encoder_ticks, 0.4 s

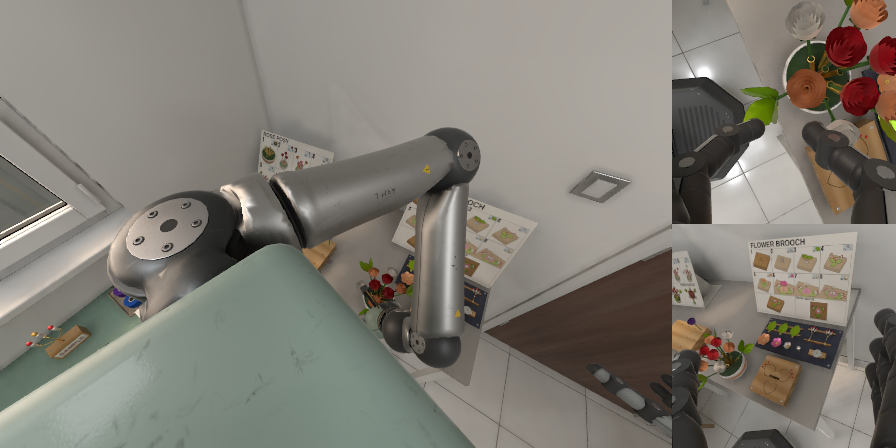R joints -10 48 26 131 -67 4 168, 474 -238 442, 55 71 -44, 68 -69 -25, 126, tips 0 -75 145, 23 74 147, 0 74 147, -23 74 147. L joints 92 -8 -135 124 -75 -20 33, 319 128 191, 23 34 -91, 97 -18 18, 28, tips 0 23 145, 23 -103 129, 0 -22 146, -23 -102 130. Torso joints 926. Base. Head 49 52. Camera 103 54 866, 40 47 -79, 76 -65 0
1930,2599,2345,3541,1283,2093,3961,126,0,-75,145,23,74,147,0,74,147,-23,74,147,3095,1961,512,3457,1195,1815,2425,28,0,23,145,23,-103,129,0,-22,146,-23,-102,130,926,0,0,2048,2607,2640

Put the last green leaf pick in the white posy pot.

1930,2599,2343,3541,1283,2092,3961,126,0,-75,145,23,74,147,0,74,147,-23,74,147,3245,2021,546,3524,1236,1903,2366,48,0,34,145,23,-102,130,0,-32,146,-23,-103,129,927,0,0,2048,2605,2639
